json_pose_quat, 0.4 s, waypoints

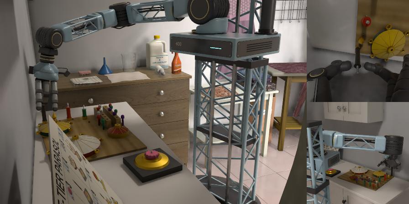R 682 -364 904, 22 -4 -97, 18 98 0, 32, tips 0 -29 158, 30 124 157, 0 26 160, -30 124 157. Base. Camera 1055 896 1283, -58 -75 -30, -79 62 -2
{"arm": {"position": [0.682, -0.364, 0.904], "rotation": [0.113, 0.090, 0.989, -0.008], "gripper": 0.032, "thumb": [0.000, -0.029, 0.158], "index": [0.030, 0.124, 0.157], "middle": [0.000, 0.026, 0.160], "ring": [-0.030, 0.124, 0.157]}, "base": [0.000, 0.000, 0.000]}

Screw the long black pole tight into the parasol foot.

{"arm": {"position": [0.681, -0.364, 0.894], "rotation": [0.115, 0.090, 0.989, -0.009], "gripper": 0.030, "thumb": [0.000, -0.028, 0.158], "index": [0.030, 0.125, 0.157], "middle": [0.000, 0.024, 0.160]}}
